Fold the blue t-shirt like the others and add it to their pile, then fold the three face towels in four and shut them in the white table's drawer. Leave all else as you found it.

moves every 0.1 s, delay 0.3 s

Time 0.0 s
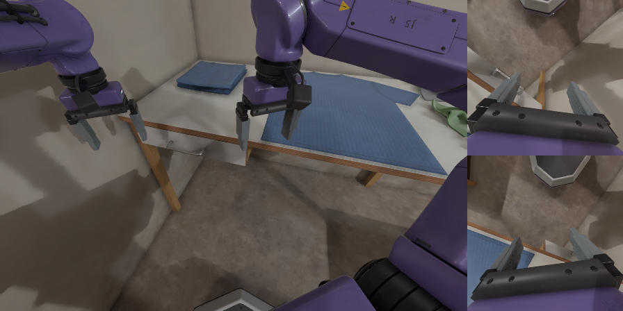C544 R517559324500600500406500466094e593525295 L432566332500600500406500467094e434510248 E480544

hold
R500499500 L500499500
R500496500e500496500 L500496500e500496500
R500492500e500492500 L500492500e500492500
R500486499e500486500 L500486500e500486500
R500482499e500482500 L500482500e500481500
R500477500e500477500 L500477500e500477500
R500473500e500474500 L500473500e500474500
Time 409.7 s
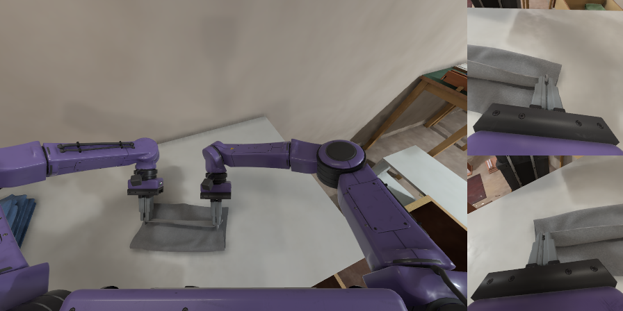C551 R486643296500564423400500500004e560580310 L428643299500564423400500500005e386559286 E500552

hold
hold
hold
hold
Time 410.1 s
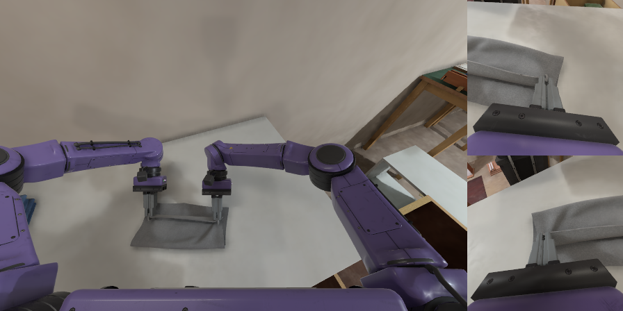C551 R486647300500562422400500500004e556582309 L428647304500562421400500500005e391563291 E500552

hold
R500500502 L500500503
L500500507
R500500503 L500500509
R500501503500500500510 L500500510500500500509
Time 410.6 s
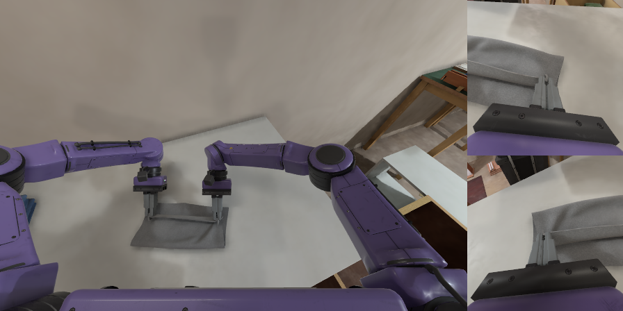C551 R486647300500562422400500501004e556582309 L428647304500562421400500500005e391563291 E500552

R500500503500501500500
R500500501500502500510 L500500504500500500510
R502500501500503500500 L498499502
R504500503500503500506 L495499503500500500506
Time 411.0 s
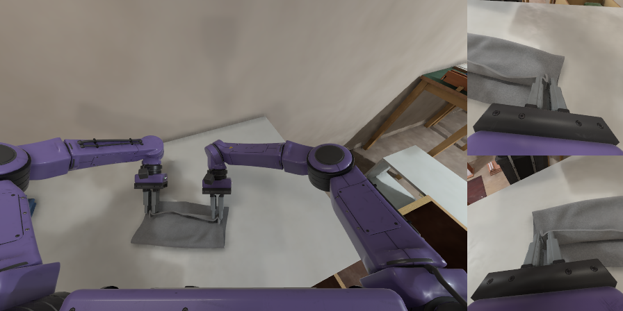C551 R486647301500562422400500501014e556582309 L428647307500562421400500500014e392563293 E500552

R506499506500503500500 L494499506
R506498509500503500500 L494499509
R504496512500504500500 L496497512
R502494514500504500500 L498494513
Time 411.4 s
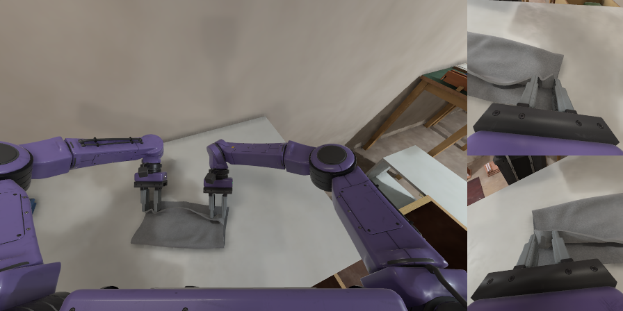C551 R486647302497562422400500504030e557583309 L428647308500562421400500500030e393563293 E500552

R500488513500504500500 L499488513
R499482511500503500500 L500482511
R499474507500503500500 L500474507e500486497
R499470503500503500500 L500470503e497484494
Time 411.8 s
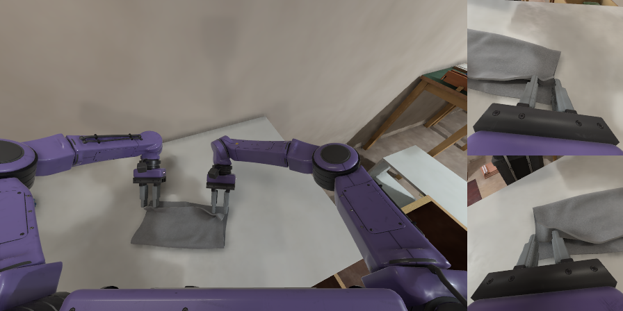C551 R488646306494562422400500508030e559582309 L426646311500562421400500500030e394563294 E500552

R500476500 L500476501e496488494
L500486500
hold
hold
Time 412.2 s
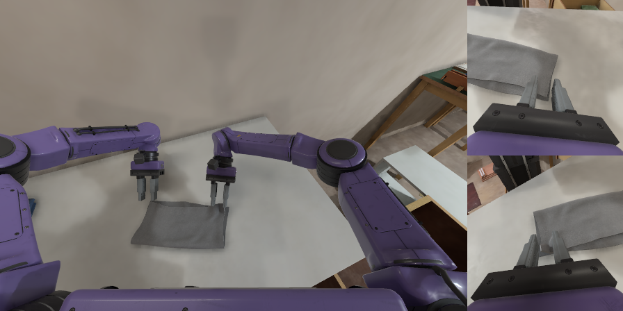C551 R487637308491562422401500512030e560579310 L426637314500562422400500500030e395559294 E500552

hold
R500500500
hold
hold
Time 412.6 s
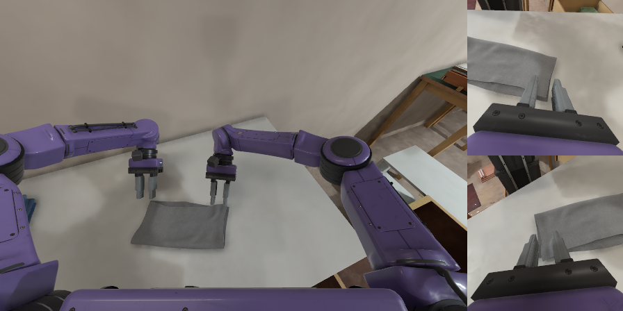C551 R487636308491562422401500512030e562577310 L426635314500562421400500500030e394557293 E500552

L501500499
hold
hold
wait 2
R504497501502501499503 L505500498503500500503
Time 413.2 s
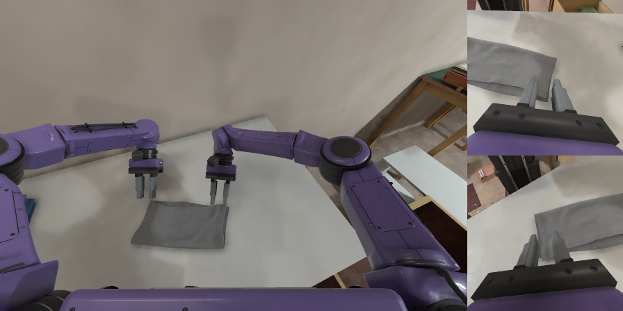C551 R487636308491562422401500512030e561577310 L426635314500562421400500500030e394557293 E500552

R510494502505502498510 L510500496507500500508
R518490503509503496500 L518500493513500500500
R525488504511503494506 L524499491517501499506
R530486505513503493500 L527499489519501499500
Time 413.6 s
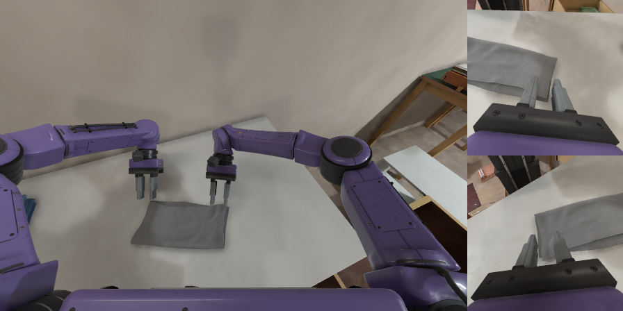C552 R488635308491563423401501512040e562577310 L427635313500563422400500500038e394557293 E500552

R532486506513504492506 L527500489519501498506
R533486506514504492500 L526500489519501498500e483498482
R533486506513504492506 L525500489520501498506
R535486507513504492500 L524500489520501499500
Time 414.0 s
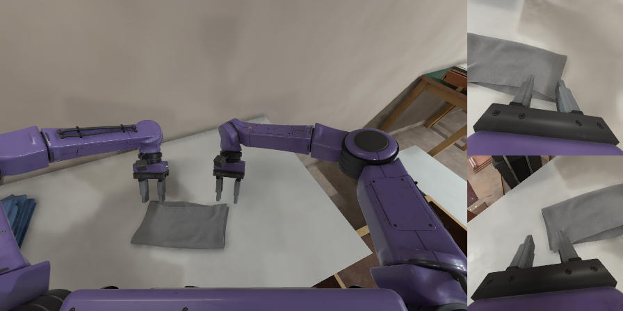C551 R496631310492573432401505516052e570571310 L434635310499576435400500501050e390555289 E500552

R536487507513504492508 L522500489520501499500
R537487507514505493500 L521501489519501499500
R538488507515506494508 L520502488517501499500
R540488508516507495500 L520505488516501499500
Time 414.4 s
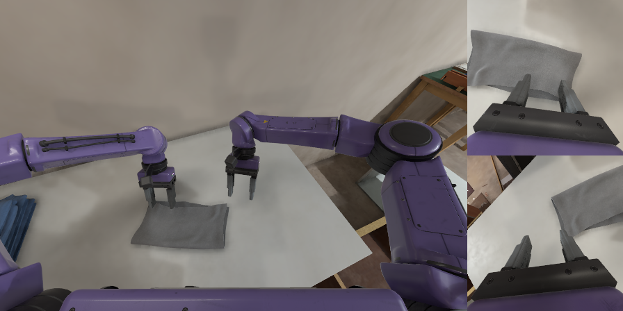C551 R507627312496583444403511523066e581563307 L443636307500589454400501503056e385554283 E500552

R542488509516508496509 L520507488515500499500e497502496
R543488509516509496500 L519510488515500500500e498503499
R543488509517509496508 L517512488515500500500
R543489508517509496500 L514514490515500500500
